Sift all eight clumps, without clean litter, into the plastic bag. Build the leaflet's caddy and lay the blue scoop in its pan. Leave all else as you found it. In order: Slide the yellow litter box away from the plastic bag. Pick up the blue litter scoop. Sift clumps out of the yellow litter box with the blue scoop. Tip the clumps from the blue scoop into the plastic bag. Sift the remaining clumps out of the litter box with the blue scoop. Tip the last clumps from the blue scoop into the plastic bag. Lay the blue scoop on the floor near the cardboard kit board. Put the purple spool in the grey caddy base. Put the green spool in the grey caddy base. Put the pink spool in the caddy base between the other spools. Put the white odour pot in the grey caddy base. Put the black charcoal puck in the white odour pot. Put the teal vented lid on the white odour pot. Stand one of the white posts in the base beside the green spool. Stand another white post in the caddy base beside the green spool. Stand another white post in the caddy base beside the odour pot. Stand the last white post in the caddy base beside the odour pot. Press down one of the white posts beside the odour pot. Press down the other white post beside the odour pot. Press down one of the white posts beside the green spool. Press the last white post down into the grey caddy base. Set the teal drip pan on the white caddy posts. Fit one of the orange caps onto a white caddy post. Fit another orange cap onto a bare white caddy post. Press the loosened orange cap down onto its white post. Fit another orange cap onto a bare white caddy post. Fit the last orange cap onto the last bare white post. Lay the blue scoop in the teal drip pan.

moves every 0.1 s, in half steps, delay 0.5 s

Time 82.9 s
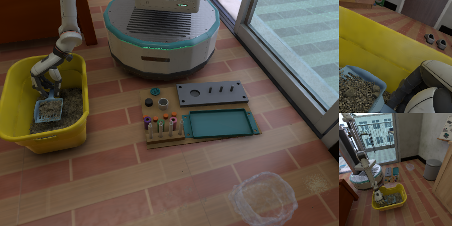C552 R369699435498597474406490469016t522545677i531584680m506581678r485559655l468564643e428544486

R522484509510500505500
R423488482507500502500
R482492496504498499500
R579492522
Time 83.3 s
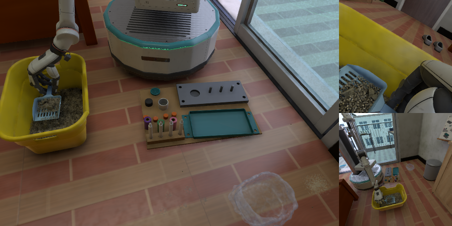C552 R365695435495598482406490468016t522545677i531584680m506581678r485559656l469564643e429541485

R526496507501500502500
R427498481
R482498496
R576498521
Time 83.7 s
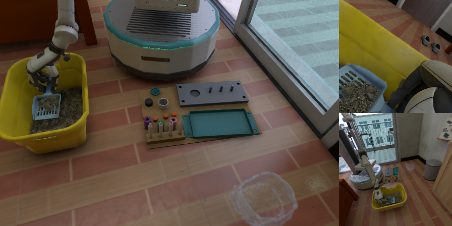C552 R368692436495599489406491467016t522545677i531584680m506581678r485560656l469564643e432537484

R524498506
R429500482
R479498495
R581496521
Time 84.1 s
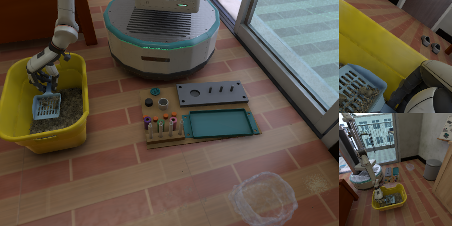C552 R368692436495599489406491467016t522545677i531584680m506581678r485560656l469564643e432536484

R526496507
R425498481
R482498496
R585496521
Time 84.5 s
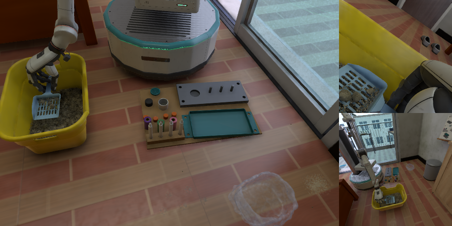C552 R368692436495599489406492467016t522545677i531584680m506581678r485560656l469564643e432537484

R559498516
R476500494
R460500491
hold
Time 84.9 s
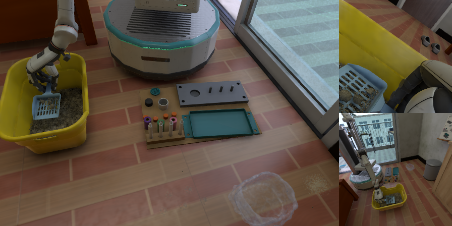C552 R365692436494599489406490467016t522545677i531584680m506581678r485560656l469564643e432537484

R503496501
hold
hold
hold
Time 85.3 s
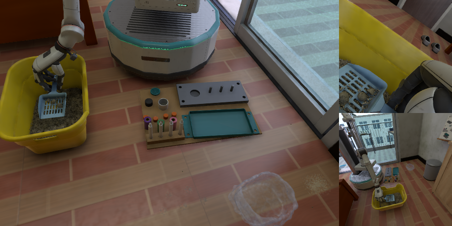C552 R371692437494599489406490467016t522545677i531584680m506581678r485560656l469563643e434535483

hold
hold
R502498499
hold
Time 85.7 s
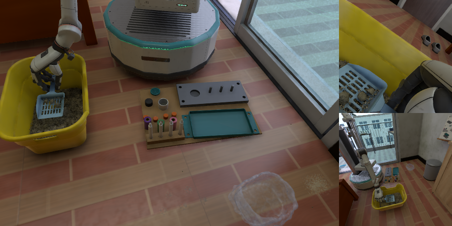C552 R371692437494599489406491467016t522545677i531583680m506581678r485560656l469563643e433536484

hold
hold
hold
hold
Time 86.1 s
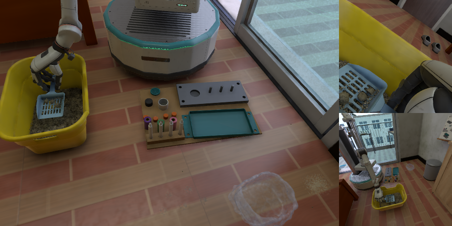C552 R371692437494599489406491467016t522545677i531583680m506581678r485560656l469563643e433536483

hold
hold
hold
hold
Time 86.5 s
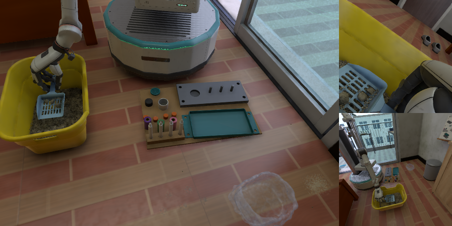C552 R371692437494599489406491467016t522545677i531583680m506581678r485560656l469563643e433536483

hold
hold
hold
hold
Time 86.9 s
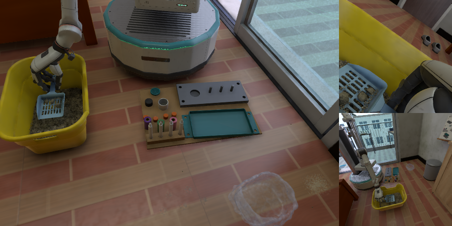C552 R371692437494599489406491467016t522545677i531583680m506581678r485560656l469563643e433536483

hold
hold
hold
hold
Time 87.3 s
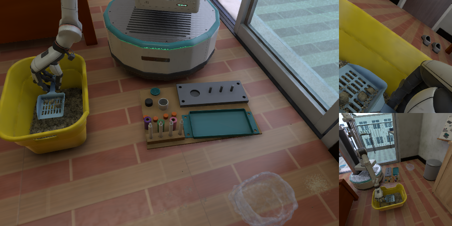C552 R371692437494599489406491467016t522545677i531583680m506581678r485560656l469563643e433536483

hold
hold
hold
hold
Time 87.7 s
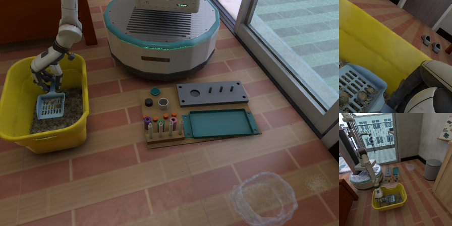C552 R371692437494599489406491467016t522545677i531583680m506581678r485560656l469563643e433536483

hold
hold
hold
hold
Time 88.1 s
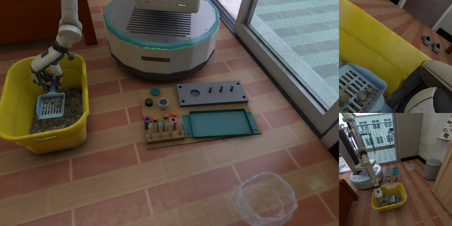C552 R371692437494599489406491467016t522545677i531583680m506581678r485560656l469563643e433536483

hold
hold
hold
hold
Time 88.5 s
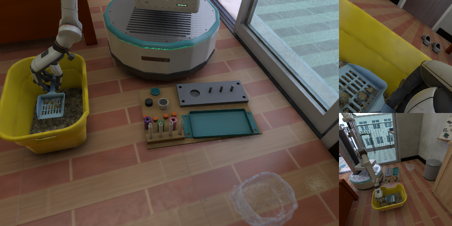C552 R371692437494599489406491467016t522545677i531583680m506581678r485560656l469563643e433536483

hold
hold
hold
hold
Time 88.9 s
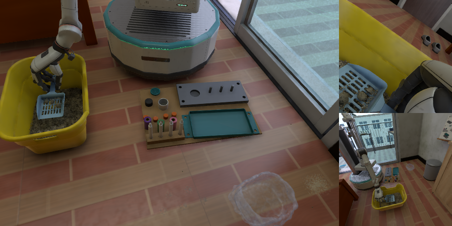C552 R371692437494599489406491467016t522545677i531583680m506581678r485560656l469563643e433536483

hold
hold
hold
hold
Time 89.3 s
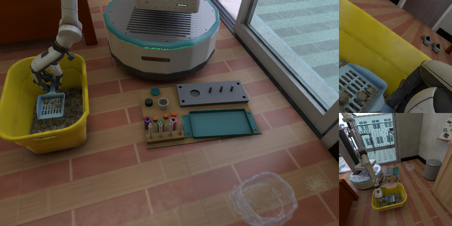C552 R371692437494599489406491467016t522545677i531583680m506581678r485560656l469563643e433536483

hold
hold
hold
hold
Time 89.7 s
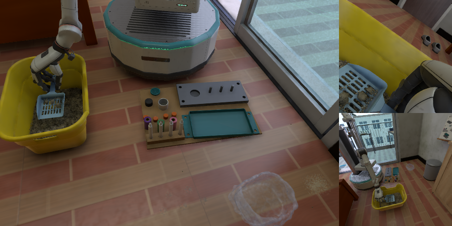C552 R371692437494599489406491467016t522545677i531583680m506581678r485560656l469563643e433536483

hold
hold
hold
hold
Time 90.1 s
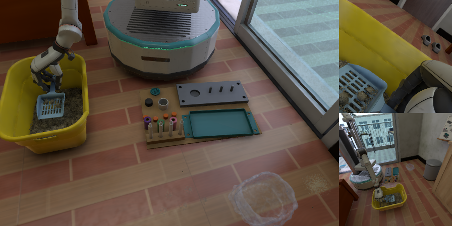C552 R371692437494599489406491467016t522545677i531583680m506581678r485560656l469563643e433536483

hold
hold
hold
hold
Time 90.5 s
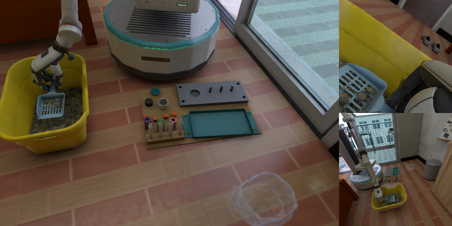C552 R371692437494599489406491467016t522545677i531583680m506581678r485560656l469563643e433536483

hold
hold
hold
hold
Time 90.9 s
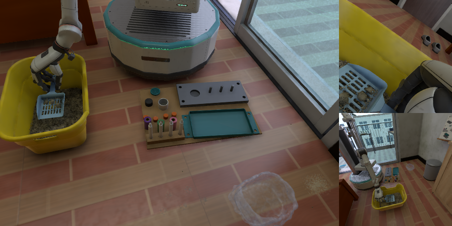C552 R371692437494599489406491467016t522545677i531583680m506581678r485560656l469563643e433536483

hold
R496490501509502501500
R491480504518502502500
R485472499523500504500
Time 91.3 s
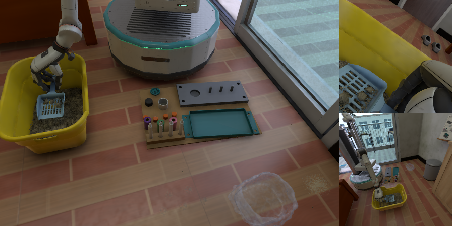C552 R371692437494599489406491467016t522545677i531583680m506581678r485560656l469563643e433536483

R478468500527498509500
R480468497532496511500
R480466497535496513500
R480466493537498512500
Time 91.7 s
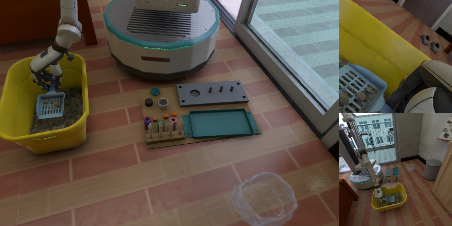C552 R370691438494600494406492468016t522545677i531583680m506581678r485560656l469563643e434535483

R479468491536500510500
R481472488537498507500
R484480485534498506500
R487508482525500504500
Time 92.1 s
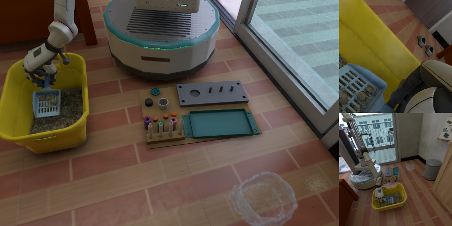C552 R366685438488598514407493465016t522545677i531583680m506581678r485560656l469563643e438532480

R492534479515500499500
R496548484503500497500
R499548485497500497500
R502546489493500498500
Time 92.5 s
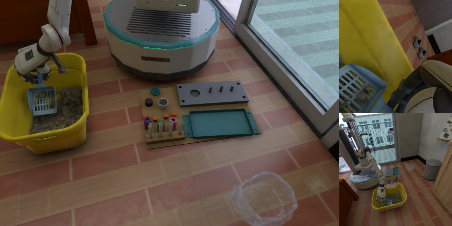C552 R361679438481590538407497462016t522545677i531583680m506581678r485560656l469563643e442534475

R502538489489500500500r500499500
R503528486484500497500
R504520488482500496500
R504514488482500498500
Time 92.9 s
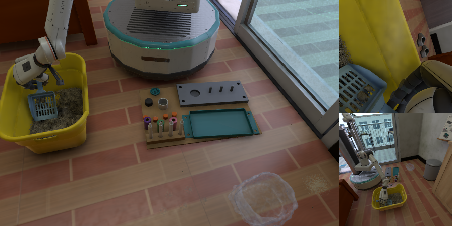C552 R360688434483587546407502463016t522545677i531583680m506581678r485560657l469563643e441548470

R505516485484500497500
R506516481483500496500
R507516478483500496500
R508516476483500496500
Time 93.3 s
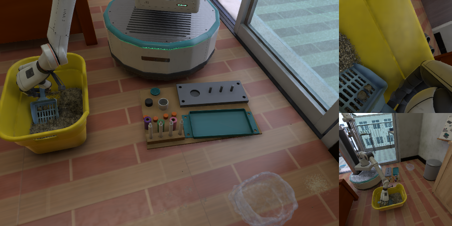C552 R360695431485591539407501463016t521545677i531583680m506581678r485559657l469563643e440551470

R508518471482500496500
R510516469484502497500
R513514465486502497500
R511512468487502499500
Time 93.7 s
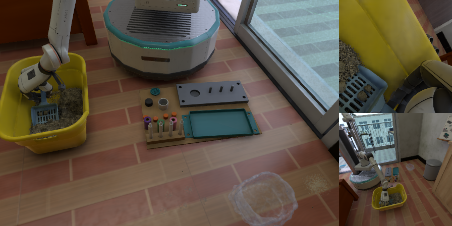C552 R362699426488596526407499463016t521545677i531583680m506581678r485559657l469563643e439552471

R511510472489502498500
R506502483
hold
R500498500
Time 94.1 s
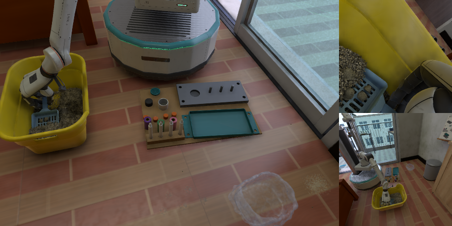C552 R364704419491598515407497464016t521545677i531583680m506581678r485559657l469563643e439556470

hold
hold
hold
hold
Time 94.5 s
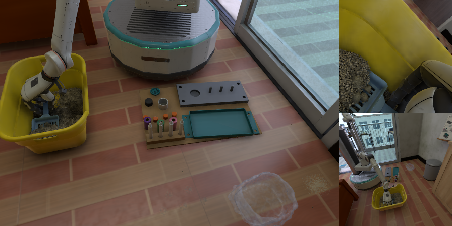C552 R366705415492599510406496465016t521545677i531583680m506581678r485559657l469563643e439557469

R500498487
R501500474498498501500
R504502471496498500500
R507502474496498500500
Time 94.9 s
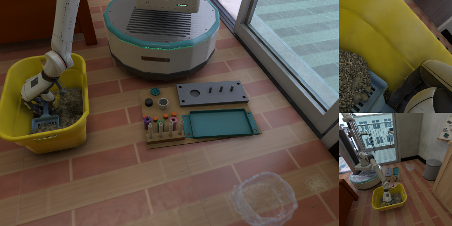C552 R366705415492599510406496465016t521545677i531583680m506581678r485559657l469563643e439557469

R514504480494498500500
R520508486491498499500
R519508495489498498500
R516504496489498498500
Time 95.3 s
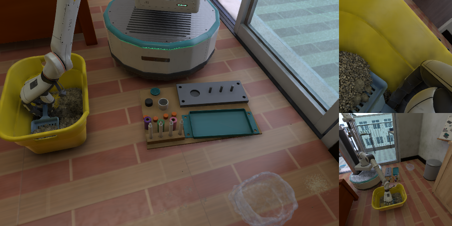C552 R366706412492599509407496464016t521545677i531583680m506581678r485559657l469563643e440559469

R509498496489498500500
R504496499487500500500r500501501
R500494500485500501500r500502502
R500492500485500501500r500504503
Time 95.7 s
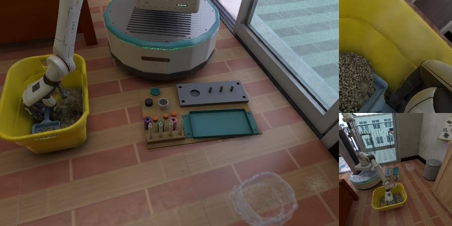C552 R369708408493600503407495464016t522545677i531584680m506581678r485559657l469563643e440560468

R500490500485500501500r499505504
R502490499485498501500r499507506
R502492499485498501500r498507507
R504492499483500500500
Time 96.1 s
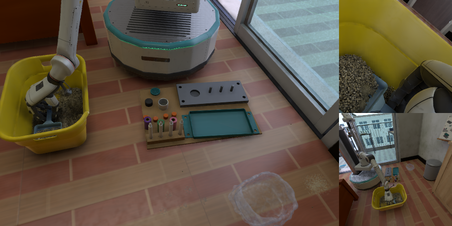C552 R371708408493600496407492464016t522545677i531584680m506580678r485558656l469563643e440559469

R506490500482500498500
R506488500482500496500
R506490500480500497500
R507490497482500496500
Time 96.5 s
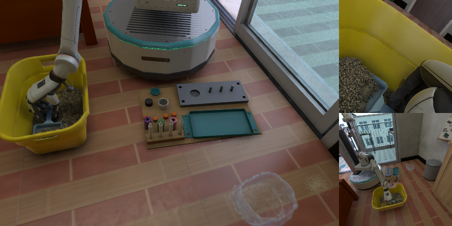C552 R371707407492599487408488464016t522545677i531584680m506581678r485559656l469563643e438558470

R509484496484500491500
R511476496487498488500
R511476496491498486500
R507480497493498488500
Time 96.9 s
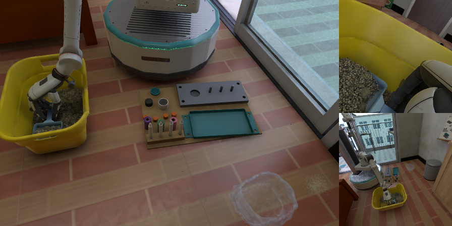C552 R372706407493597477407485466016t522545677i531584680m506581678r485559657l469563643e437557471

R504486500
R502490499497500497500
hold
R500496500
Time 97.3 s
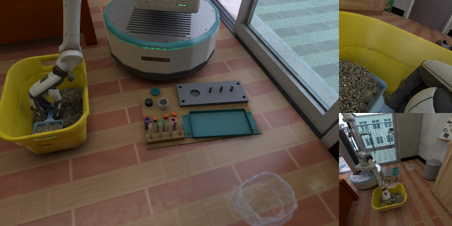C552 R375703406500595468407488466016t522545677i531583680m506581678r484560657l469563643e435554474

R500496500497500499500
hold
R500496500
R501496502496500500500
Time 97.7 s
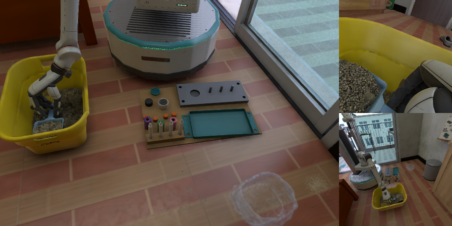C552 R376701405503594467406491466016t522545677i531584680m506581678r484560658l469563643e435552474

hold
R500496500
hold
hold
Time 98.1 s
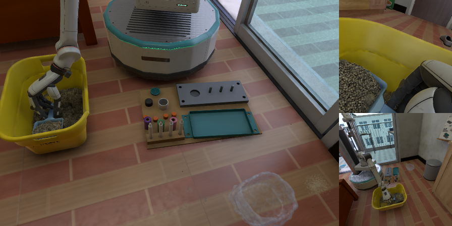C552 R376701405504594467406491466016t522545677i531584680m506581678r484560658l469563643e435552474

hold
R527498509493498498500
R544500515488498496500
R515502507
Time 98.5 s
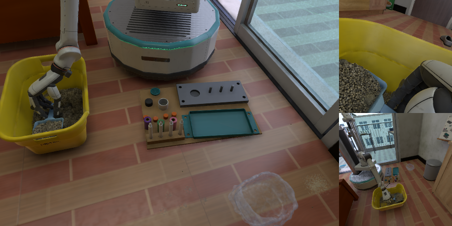C552 R376701405504594466406491466016t522545677i531584680m506581678r484560658l469563643e435552475

R477498496494500500500
R496496500497498499500
R529496508
R504496500496500500500
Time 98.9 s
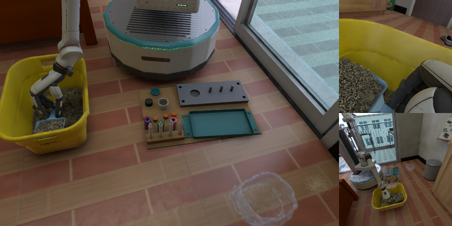C552 R381702407505593463407491465016t522545677i531583680m506581678r484560658l469563643e435552475

R467498491
R498498501
R544496514497500497500
R510498503496500500500
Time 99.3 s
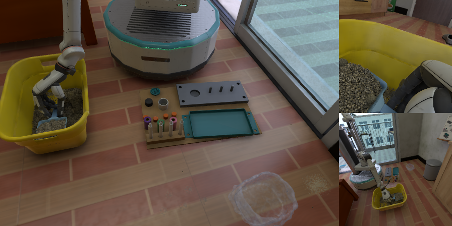C552 R380702407506592462407491465016t522545677i531584680m506581678r484560658l469563643e434553475

R455496487497502503500
R491494499500500500500
R549490516504500499500
R510490505505502502500
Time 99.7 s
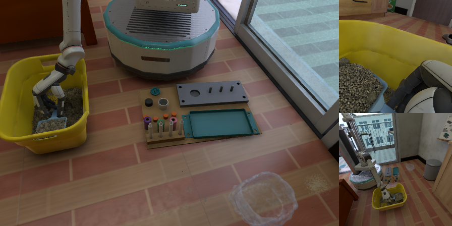C552 R383702408506592460407491465016t522545677i531583680m506581678r484560658l469563643e434552475

R443486485507504508500
R488470496519502506500
R565458514529498502500
R516458496528494511500
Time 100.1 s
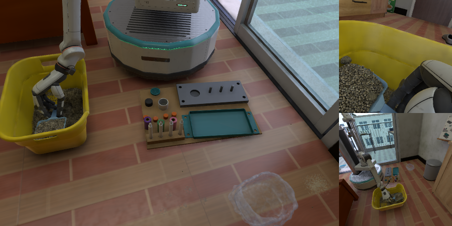C552 R381702407506592461407491465016t522545677i531584680m506581678r484560658l469563643e433553476

R423468471522494519500
R468474484515498507500
R577480516512502493500
R544490509505502496500
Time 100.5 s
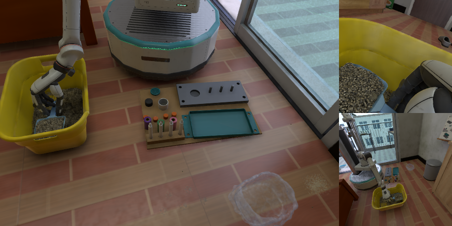C552 R384697409502597474407492465016t522545677i531584680m506582679r484561659l469563643e440544472

R438498483499502503500
R460496491499500498500
R569492519502500493500
R543494512499500498500r501498498
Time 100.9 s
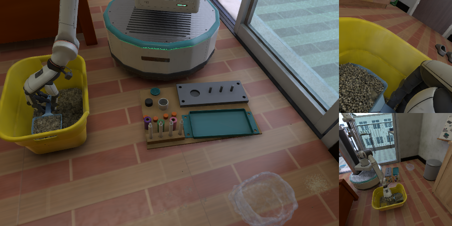C552 R382692408498599487408493462016t522545677i531584680m506582679r484561659l469564643e444540471

R435500481496500506500r501496496
R460498491498500501500r501494494
R570494521504500492500r500496495
R542494510502500499500r500499499
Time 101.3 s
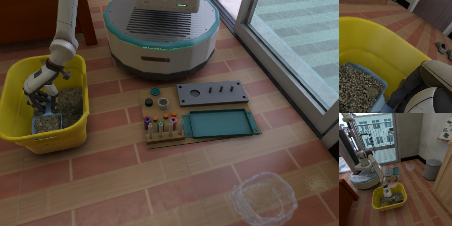C552 R379692407499599488407494463016t522545677i531584680m506582679r484561659l469564643e441543472

R433500480496500508500r500503503
R460500491498500501500
R570496521502500493500
R542494510499500498500r500503504
